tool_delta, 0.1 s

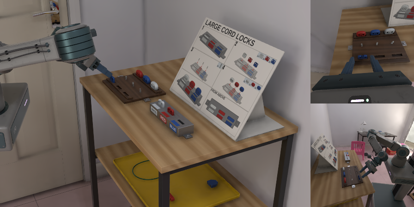R -192 647 1582, 64 70 33, 46 0 -89, 48. Camera 1559, 0 44 90, 100 1 0

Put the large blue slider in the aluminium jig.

R500500516
